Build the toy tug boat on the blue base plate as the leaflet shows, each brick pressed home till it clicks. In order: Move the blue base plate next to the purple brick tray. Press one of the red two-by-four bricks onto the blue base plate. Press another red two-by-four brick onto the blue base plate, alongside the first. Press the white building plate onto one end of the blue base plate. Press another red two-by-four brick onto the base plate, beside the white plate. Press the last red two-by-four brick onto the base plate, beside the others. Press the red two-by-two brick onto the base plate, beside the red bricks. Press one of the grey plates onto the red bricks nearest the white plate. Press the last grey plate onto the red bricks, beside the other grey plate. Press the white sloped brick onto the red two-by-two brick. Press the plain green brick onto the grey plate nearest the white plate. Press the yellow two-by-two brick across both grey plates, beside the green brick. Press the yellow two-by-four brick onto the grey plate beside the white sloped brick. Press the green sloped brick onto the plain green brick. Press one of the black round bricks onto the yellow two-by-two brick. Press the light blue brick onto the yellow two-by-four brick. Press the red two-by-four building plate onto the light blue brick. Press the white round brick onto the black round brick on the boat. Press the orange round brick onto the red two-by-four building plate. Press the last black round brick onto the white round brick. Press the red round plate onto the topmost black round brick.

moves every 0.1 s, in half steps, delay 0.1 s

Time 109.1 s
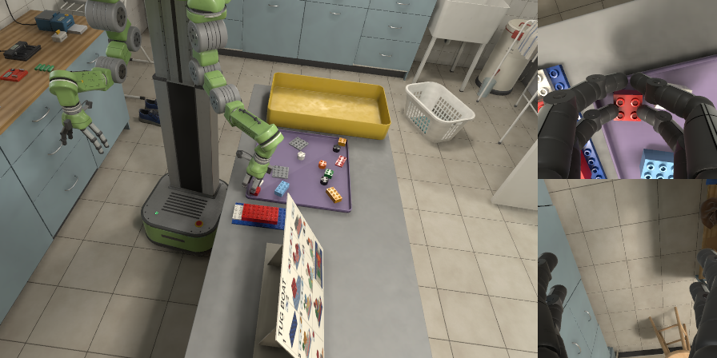C545 R352735511500600500597500477126t518426647i518574647m482574647r482426647e363699583 L509752487482598507536500593006t518512645i518490645m482484646r482518646e479699547

Lr500494500
L499500502m500504500
L503486499500498500500r500494500
L509470489500496500500m500505499r500493499
L527462469500490500500
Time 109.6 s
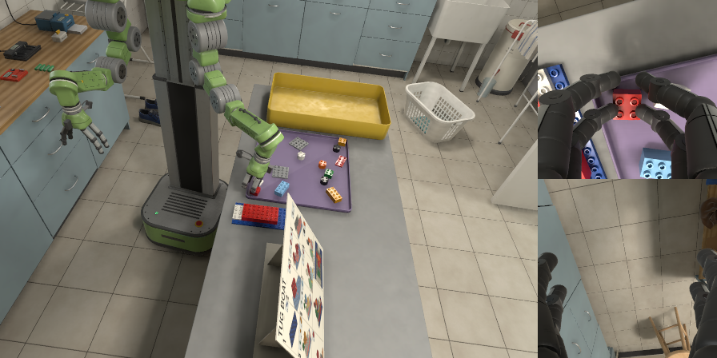C545 R353735511500600500597500477126t518426647i518574647m482574647r482426647e363699583 L509751486482598507536500593013t518515647i518486647m482483648r482516648e479699546

L545464449500486500500m500506498
L554474436500482500500m500507498r500493497
L557484431498480499500
L558490429498480499500m500508497
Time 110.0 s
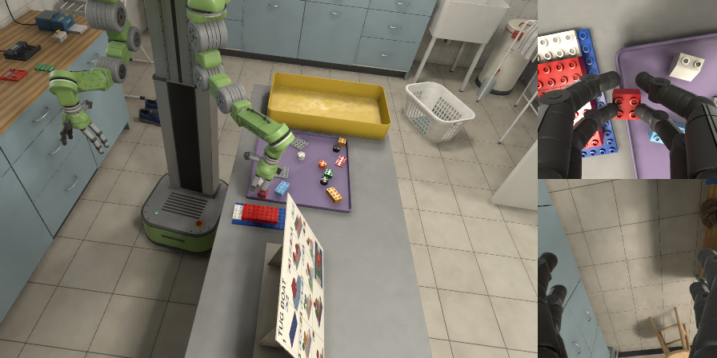C545 R352735511500600500597500477126t518426647i518574647m482574647r482426647e363699583 L518744476481598506526499596013t518515647i518486647m482483648r482516648e487691536

L559490432499482497500r500493497
L553494438497482496500m500509496
L543500448497484496500m500509496r500492496
L528506467497490498500m500509496r500491496
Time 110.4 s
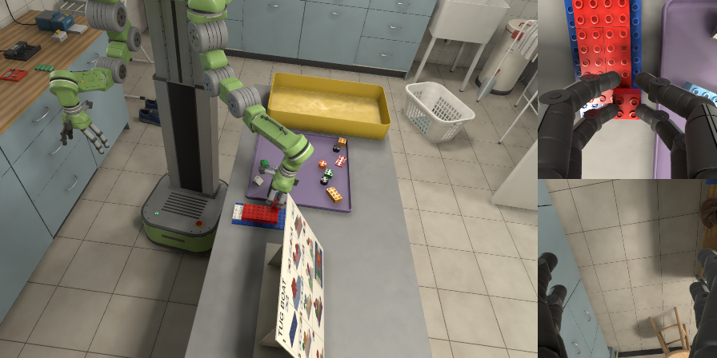C545 R353735511500600500597500477126t518426647i518574647m482574647r482426647e363699583 L530743461480598504513498599013t518515647i518486647m482483648r482517648e498684522

L513508485m500510496
L504508497r500490496
Lm500511496
Lr500489496
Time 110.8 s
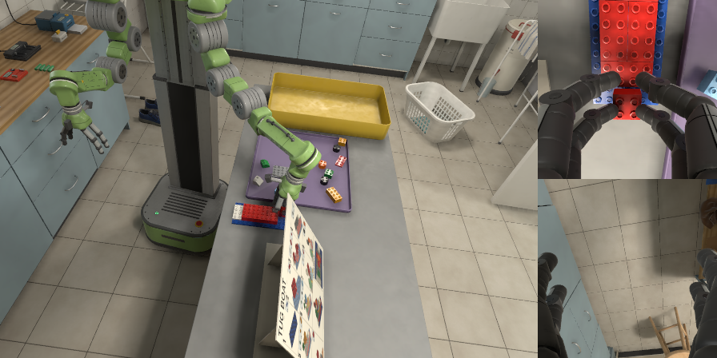C545 R353735511500600500597500477126t518426647i518574647m482574647r482426647e363699583 L535745456480598502508499600013t518515647i518486647m482483647r482517647e502682517

Lr500489495
Lm500512496r500488495
hold
Lm500513495r500487495
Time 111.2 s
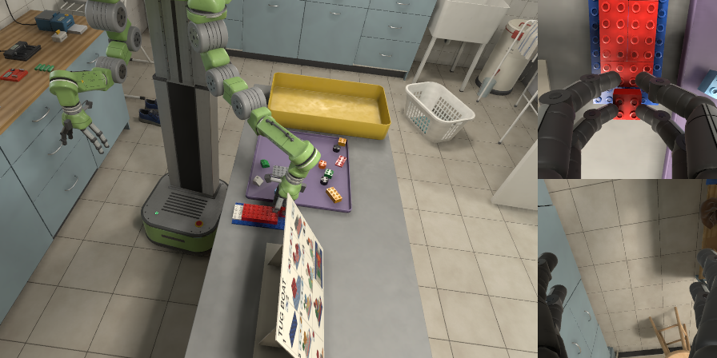C545 R353735511500600500597500477126t518426647i518574647m482574647r482426647e363699583 L535745456481598502508500600013t518515647i518486647m482483647r482517647e502682518

L497498501500500496500
L497502501499500490500m500514495
L496508503499500490500r500486495
L496512503498500495500m500515494
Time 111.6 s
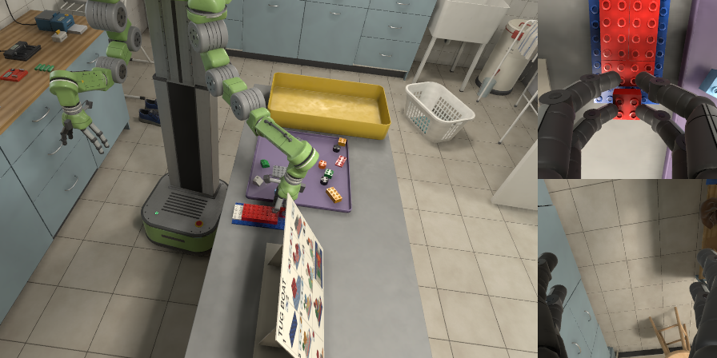C545 R353735511500600500597500477126t518426647i518574647m482574647r482426647e363699583 L535746455484599502508500600013t518515647i518486647m482483647r482517647e500684518

L496514503
L496512503m500516494r500485494
L496510503
L496510503m500517493r500484494
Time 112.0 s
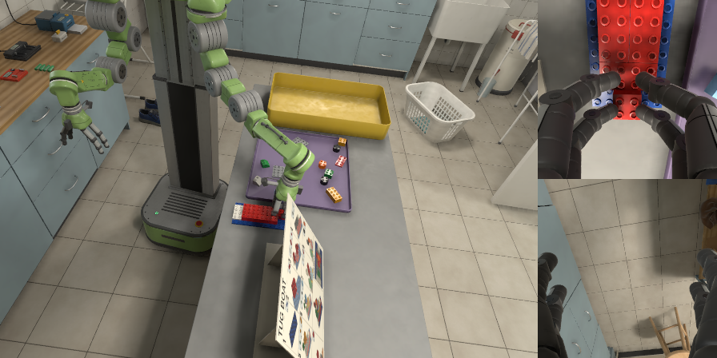C545 R353735511500600500597500477126t518426647i518574647m482574647r482426647e363699583 L534749455486599501508500600013t518515647i518486647m482483647r482517647e499686519

L496508503
Lr500483494
Lm500518493
Lr500482493
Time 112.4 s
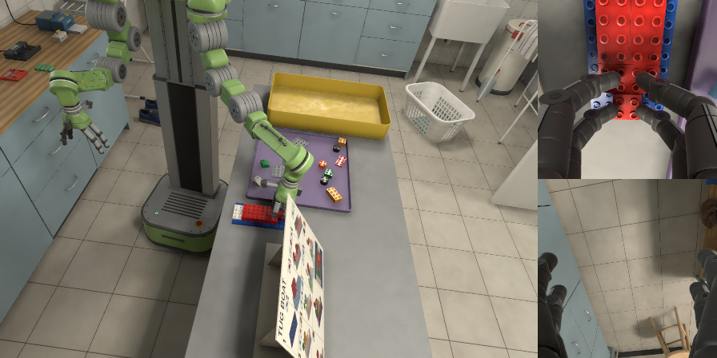C545 R353735511500600500597500477126t518426647i518574647m482574647r482426647e363699583 L534750455486599501508500600013t518515647i518486647m482483647r482517647e499687519

Lm500519492
L498500503
L498498503r500481493
Lm500520491r500481492
L500500504
Lm500521491r500480492
hold
L499500502
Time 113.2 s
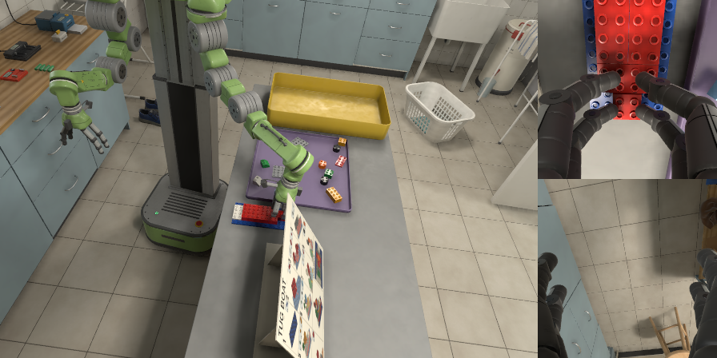C545 R353735511500600500597500477126t518426647i518574647m482574647r482426647e363699583 L534750456486599501508500600013t518515647i518486647m482483647r482517647e499687519

Lm500522490r500479491
hold
L498504503m500523490r500478491
L498512503r500478490
L498518503r500477490
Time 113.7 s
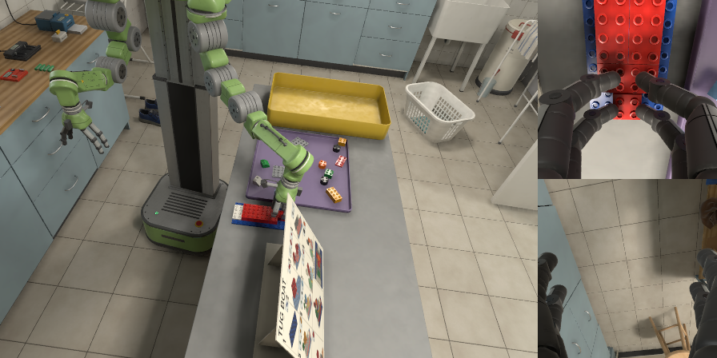C545 R353735511500600500597500477126t518426647i518574647m482574647r482426647e363699583 L534751456487599501508500600013t518515647i518486647m482483647r482517647e499687519

L498522503m500524489
L499522502
L499526502r500476490
L499530502m500525489
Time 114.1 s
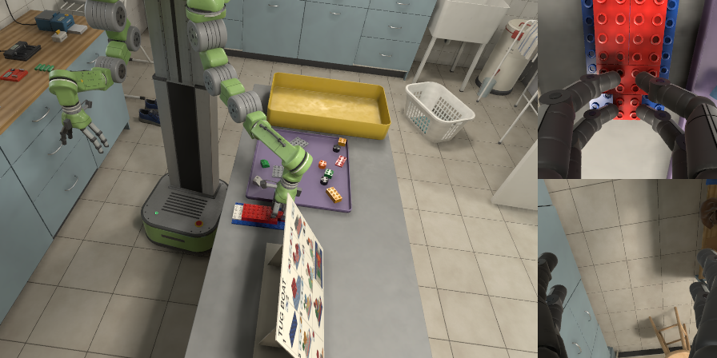C545 R352735512500600500597500477126t518426647i518574647m482574647r482426647e363699583 L534752455488599500508501600013t518515647i518486647m482484647r482517647e499688519

Lr500475490
L500526504m500525488r500474489
L500516504r500473489e501514503
L500508504m500526488
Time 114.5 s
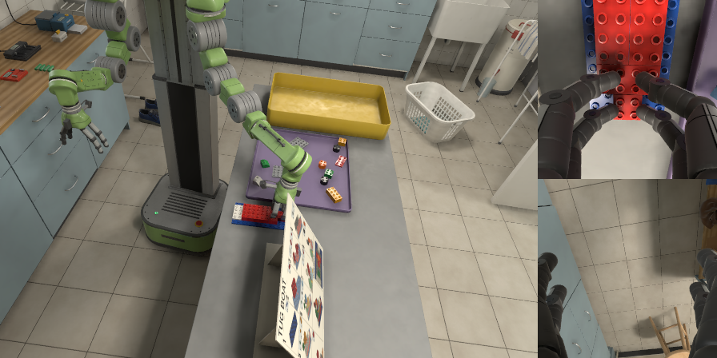C545 R352735512500600500597500477126t518426647i518574647m482574647r482426647e363699583 L534752455488599500508501600013t518515647i518486647m482483647r482517647e499688518

L498502503r500473489
L498498503r500472488
Lm500527488
Lm500527487r500472487
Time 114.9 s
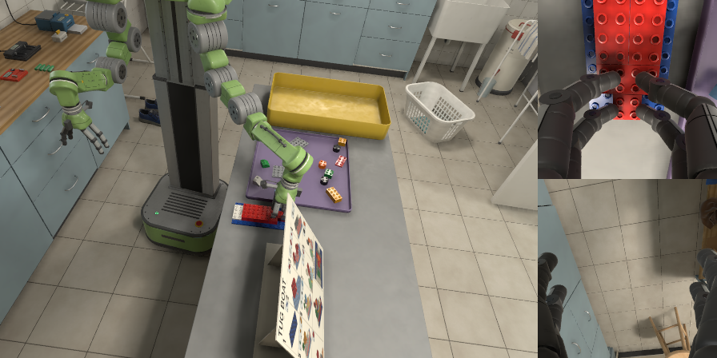C545 R353735511500600500597500477126t518426647i518574647m482574647r482426647e363699583 L534751455487599501508500600013t518515647i518486647m482483647r482517647e499689519

Lm500528487r500471487
hold
L499498502t500505500i500495500m500524488r500476488
Lt500510500i500489500m500517489r500482489
L499496502t500515500i500485500m500510491r500490491
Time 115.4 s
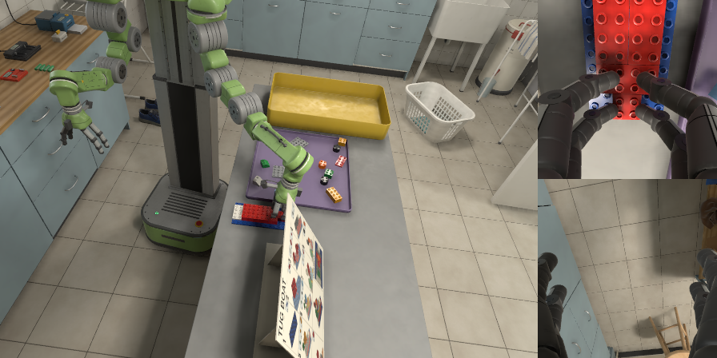C545 R353735511500600500597500477126t518426647i518574647m482574647r482426647e363699583 L534751456486599501508500600018t518517647i518483647m482483647r482516647e499689519

Lt500519500i500483500m500502493r500498493
L498494503t500519499i500483500m500495496r500503495
Lt500509499i500490500m500480504r500521504
Lt500502500i500496500m500478506r500522506
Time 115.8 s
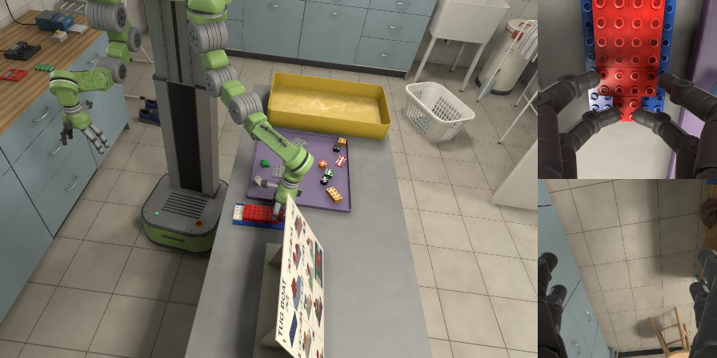C545 R353735511500600500597500477126t518426647i518574647m482574647r482426647e363699583 L534751455486599501508500600058t518538646i518465647m482483641r482516640e499688519

L499496502t500498501m500483505r500518505
hold
Lt500499500
L498498503
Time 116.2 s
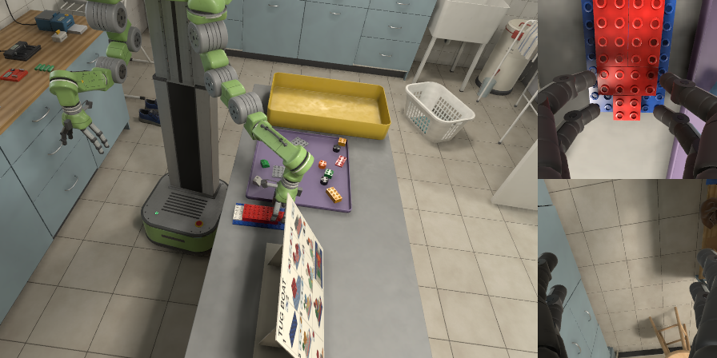C545 R353735511500600500597500477126t518426647i518574647m482574647r482426647e363699583 L534751455486599501508500600059t518538647i518463647m482463647r482536646e499688519

L498488508t500502500i500497500m500497500r500503500
L500470516t500503500r500503500
L500462537i500498500
L502470570501500503500t500501500
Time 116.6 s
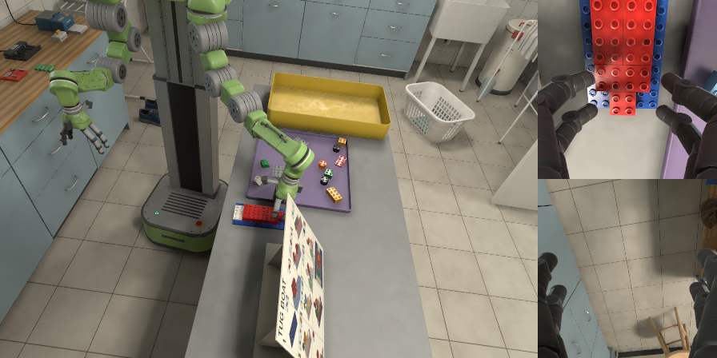C545 R353735511500600500597500477126t518426647i518574647m482574647r482426647e363699583 L534747458487599501508500600063t518539647i518460647m482461647r482539646e499688520

L502484598
L504496608501502503500
L505504609503502504500
L506506607502502505500
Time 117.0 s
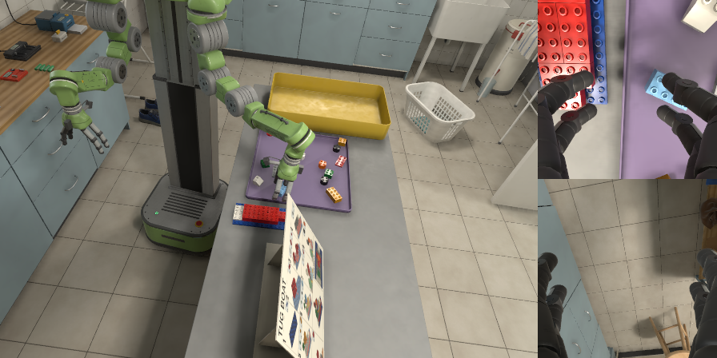C545 R353735511500600500597500477126t518426647i518574647m482574647r482426647e363699583 L535744478485599500509501600064t518540647i518460647m482460647r482540646e495691534

L505506606
L505506606503500504500
L504508603504500505500
L505510597503502504500
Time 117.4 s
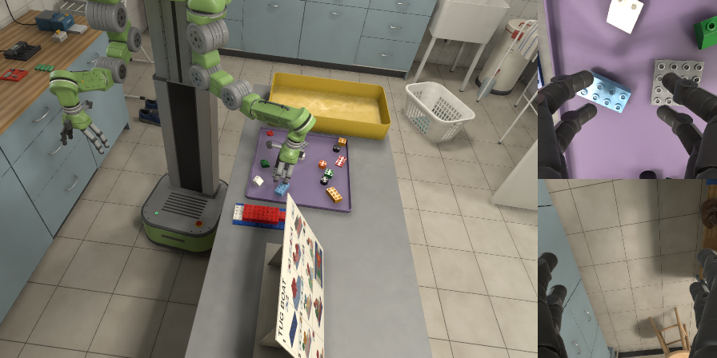C545 R353735511500600500597500477126t518426647i518574647m482574647r482426647e363699583 L537745500483599500509501600064t518540647i518460647m482460647r482540646e490695549

L502514577503502504500
L501516547
L502514522
L500508509
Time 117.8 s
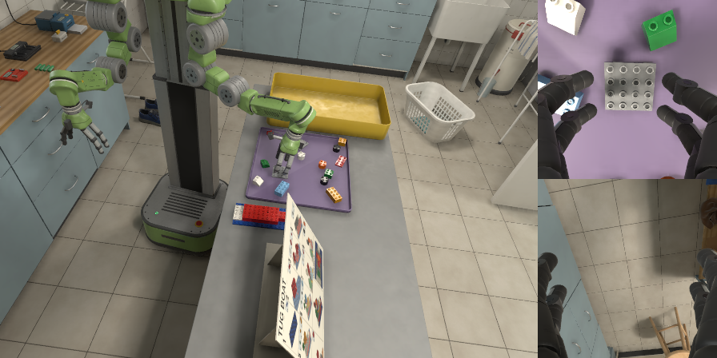C545 R353735511500600500597500477126t518426647i518574647m482574647r482426647e363699583 L537748514481598501510501599064t518540647i518460647m482460647r482540646e487697556

hold
hold
hold
L499514502
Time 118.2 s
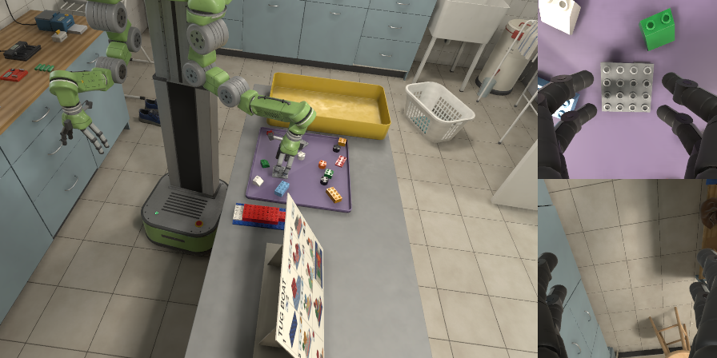C545 R353735511500600500597500477126t518426647i518574647m482574647r482426647e363699583 L538749514481598502510500599064t518540647i518460647m482460647r482540646e486697557

L497528501
L497528501
L499520502
L498512503
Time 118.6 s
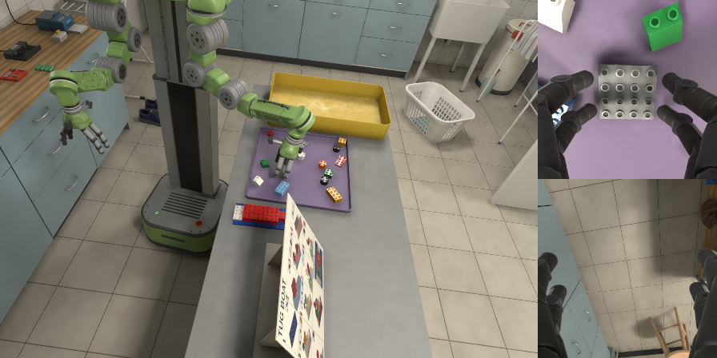C545 R353735511500600500597500477126t518426647i518574647m482574647r482426647e363699583 L537754514481598502510500599064t518540647i518460647m482460647r482540646e486700557

hold
hold
hold
Lt500494500i500506500m500506500r500494500
L499500502t500489500i500511500m500511500r500489500
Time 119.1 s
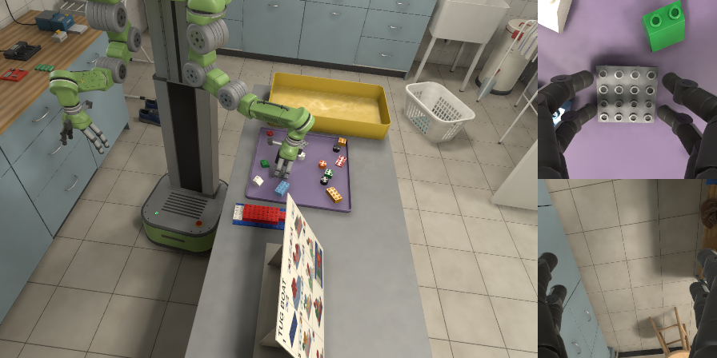C545 R353735511500600500597500477126t518426647i518574647m482574647r482426647e363699583 L537756514481598502510500599064t518540647i518460647m482460647r482540646e486701557

Lt500497500i500505500m500505500r500495500
L499500502t500496499i500508499m500508499r500492499
hold
Lt500492499i500510498m500512498r500487498
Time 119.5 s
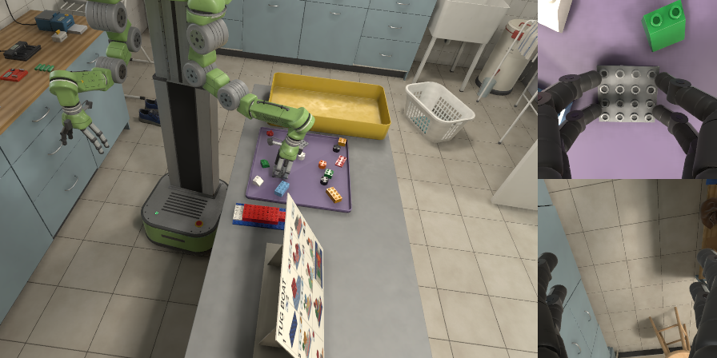C545 R353735511500600500597500477126t518426647i518574647m482574647r482426647e363699583 L537756514481598502510500599049t518533647i518468646m482466647r482535647e486701557

Lt500492499i500509498m500513498r500487498
Lt500493499i500508499m500513498r500486498
Lt500496499i500506499m500515497r500485497
Lt500504501i500493502m500504500r500495500
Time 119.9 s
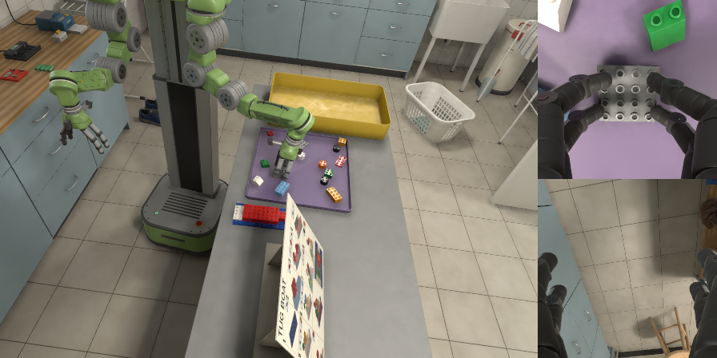C545 R353735511500600500597500477126t518426647i518574647m482574647r482426647e363699583 L537755514482598502510500599030t518524645i518479644m482468646r482532646e486701557

hold
Lm500505500r500494500
Lt500502501r500493500
Lm500506500r500492500
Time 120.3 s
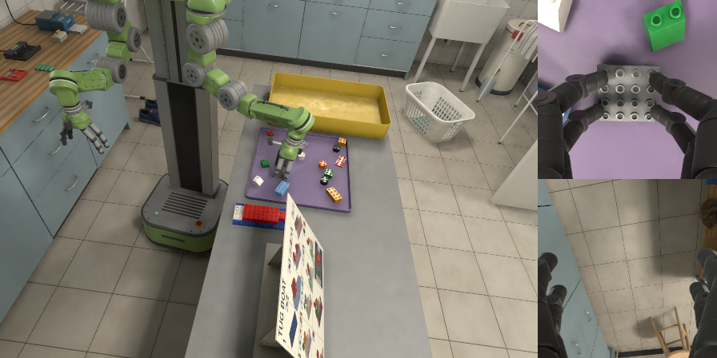C545 R352735511500600500597500477126t518426647i518574647m482574647r482426647e363699583 L537755514482598502510500599039t518528646i518473646m482468647r482532647e486701557

L497500501
L495484497m500507499r500491499
L492468486m500508499
L480458461r500491498
L469460437m500509498r500490498
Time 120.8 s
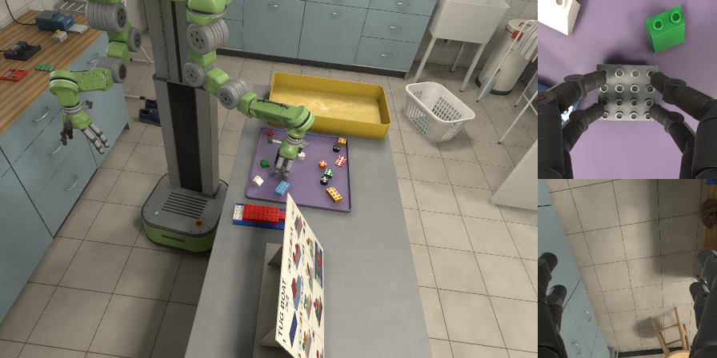C545 R353735511500600500597500477126t518426647i518574647m482574647r482426647e363699583 L537752512481598502510500599041t518529647i518472646m482468647r482531648e486699556

L462470421m500510498
L460480416499498502500r500489497
L459484415m500511497
L459484415m500512497r500488497
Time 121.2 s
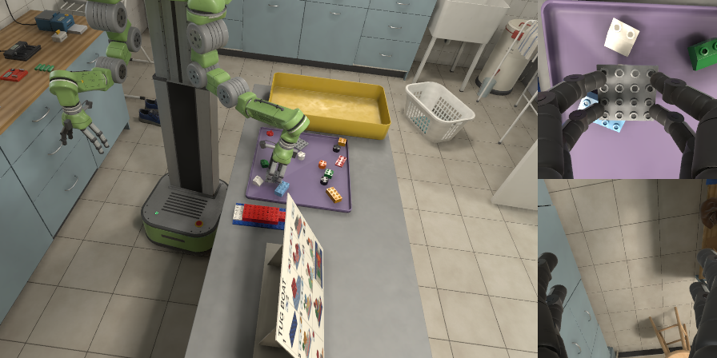C545 R353735511500600500597500477126t518426647i518574647m482574647r482426647e363699583 L529746496481598502510499600041t518529647i518472646m482468648r482531648e487693549

L459486417e502490451
L459484417497498501500m500513497r500487497e503490449
L458484416m500514496r500486496e503484446
L459486417498498499500e502482444
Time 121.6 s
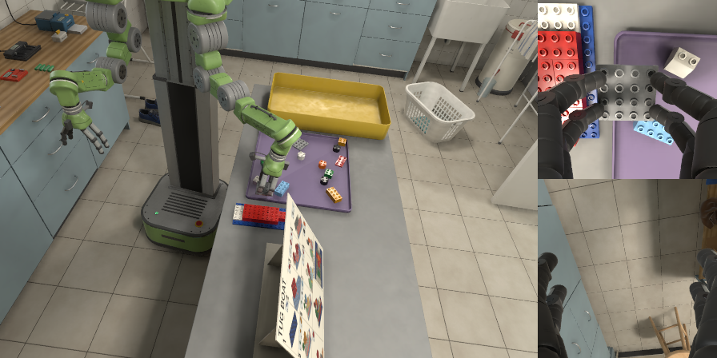C545 R353735511500600500597500477126t518426647i518574647m482574647r482426647e363699583 L520743477480598502509499600041t518529647i518472646m482468647r482531647e488690538

L461492423m500515496r500485496e501488445
L467496433m500516496
L478502458497498501500r500484496
L490508481m500517496r500484495
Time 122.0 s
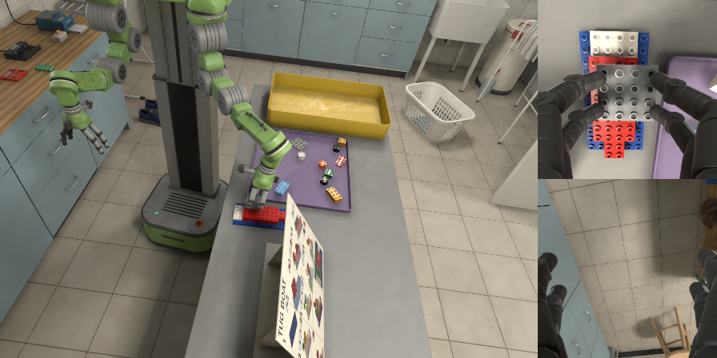C545 R353735511500600500597500477126t518426647i518574647m482574647r482426647e363699583 L512741460481598503508499600041t518529647i518472646m482468647r482531647e487686526

Lm500518496r500483495
L499500502m500518495
Lm500519495r500482495
Lm500520495r500481495
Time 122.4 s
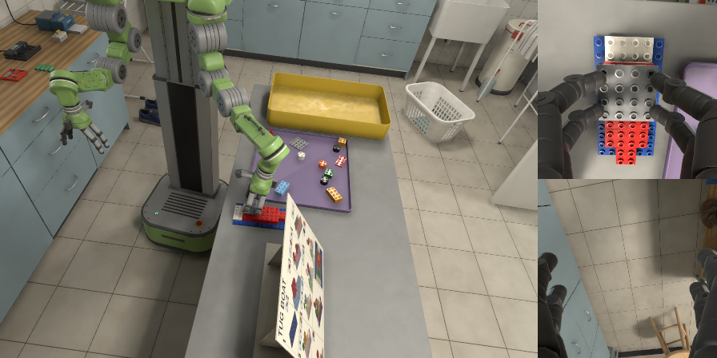C545 R353735511500600500597500477126t518426647i518574647m482574647r482426647e363699583 L511743457480598502507500600041t518529647i518472646m482468647r482532647e487686524

L498500503
L500510504499502497500m500521494r500480494
L499520506
L499522506498500499500m500522494r500479494
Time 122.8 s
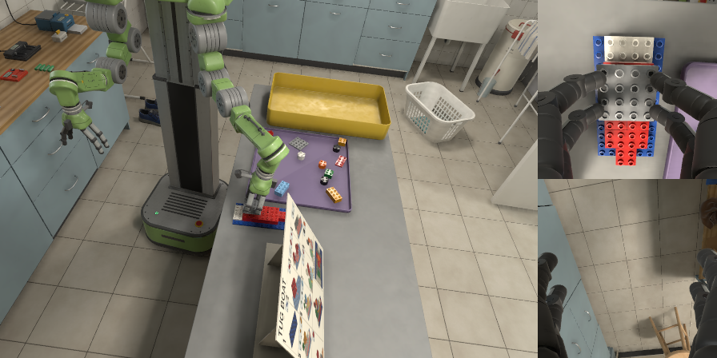C545 R353735511500600500597500477126t518426647i518574647m482574647r482426647e363699583 L511744457481598501508500600041t518529647i518472646m482468647r482532647e487687525

L498518503498500499500m500523494
L499514502m500523493r500478494
L499510502m500524493
L499504502r500477493
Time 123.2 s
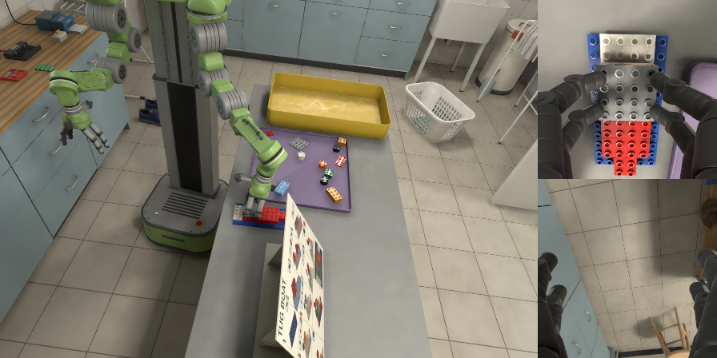C545 R353735511500600500597500477126t518426647i518574647m482574647r482426647e363699583 L511749457481598501508501600041t518529647i518472646m482468647r482532647e487690525

Lm500525493r500476493
Lm500526492
Lr500475493
L498504503m500527492r500475492
L498514503r500474492
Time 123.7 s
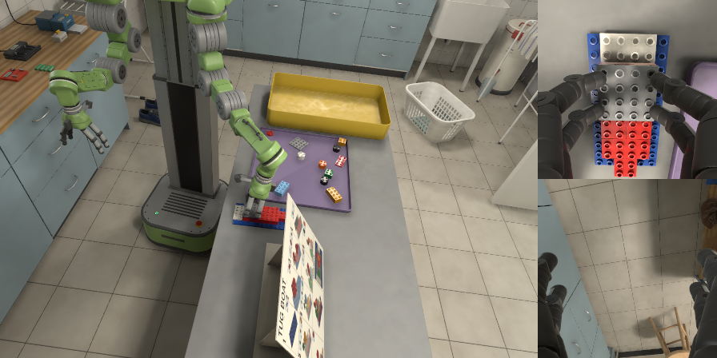C545 R353735511500600500597500477126t518426647i518574647m482574647r482426647e363699583 L511749457482598501508501600041t518529647i518472646m482468647r482532647e487690525

L498526503m500528491
L498534503m500528491r500473492
L500540504m500528491r500472492
L500546504i500499501m500529491r500471492
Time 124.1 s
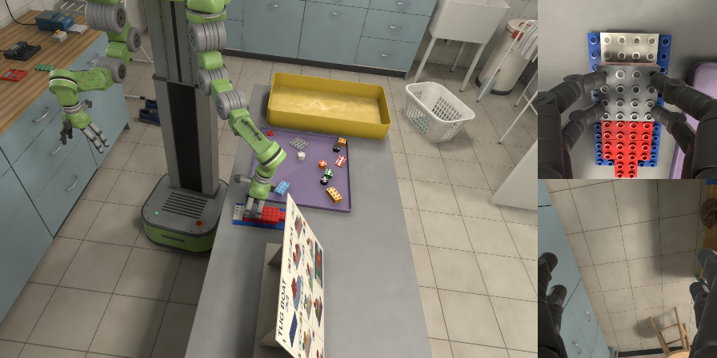C545 R352735512500600500597500477126t518426647i518574647m482574647r482426647e363699583 L511750457483599499508502600041t518529647i518472646m482469647r482533646e487691525

L500550504t500497499i500503500m500513497r500487498
L500552504501500503500t500493498i500508499m500512497r500487498
L499550506500500504500t500489497i500513497m500516496r500483497
L500550504505500503500t500487497i500517496m500520495r500479497
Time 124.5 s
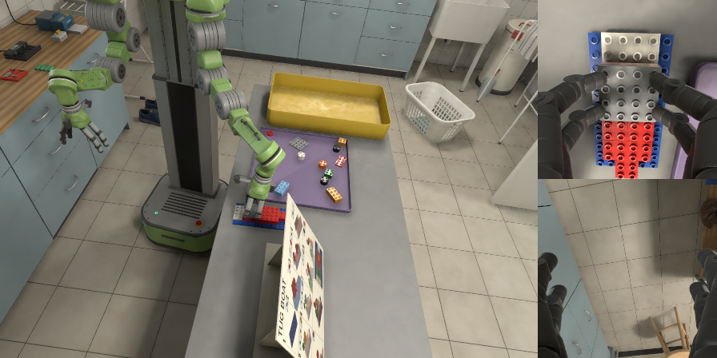C545 R352735512500600500597500477126t518426647i518574647m482574647r482426647e363699582 L511750457484599498508503600039t518527646i518473645m482469646r482534645e487692525

L500550504511500501500t500485496i500520495m500523494r500476496
L498550503506500494500t500486496i500511497r500478496
L496550503500500484500t500490497i500501500m500520496r500482497
L496550503498500478500t500493499i500494503m500517498r500486499
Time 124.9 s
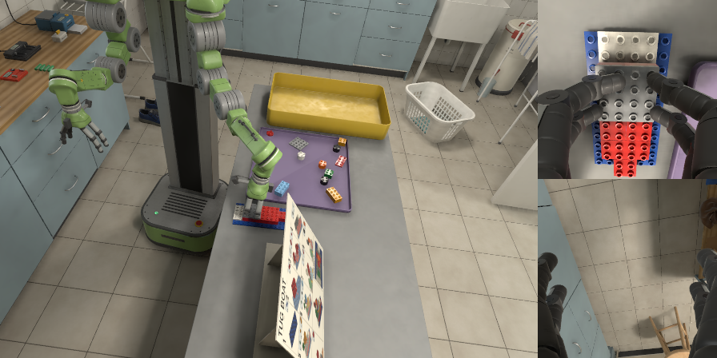C545 R352735512500600500597500477126t518426647i518574647m482574647r482426647e363699582 L510751457489599500508501600018t519525645i518491641m482467645r482532645e486692525

L496550500500498479500t500496500i500490503m500514498r500490499
L498552499498498487500r500491499
L498552499496498495500i500493503
L499552497501498498500t500496502i500494503m500516497r500491498
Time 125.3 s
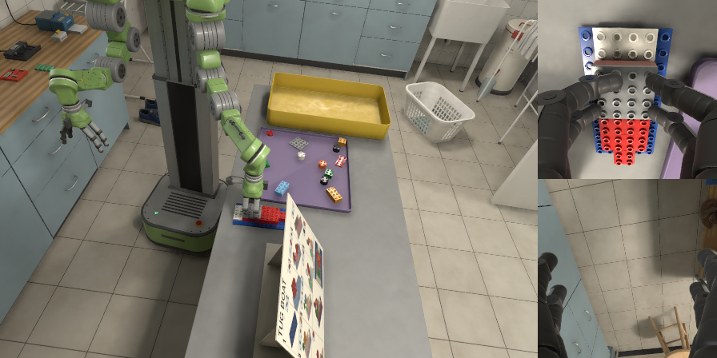C545 R352735512500600500597500477126t518426647i518574647m482574647r482426647e363699582 L510751458501600498509502600020t519523643i518488641m482465647r482529646e481696528

L500552496507498499500t500495502i500496503m500519497r500489498
L502550497505498507500m500519496
L503548499499498518500m500518497
L503542502499498522500t499495500i500495502m500516497r500489497
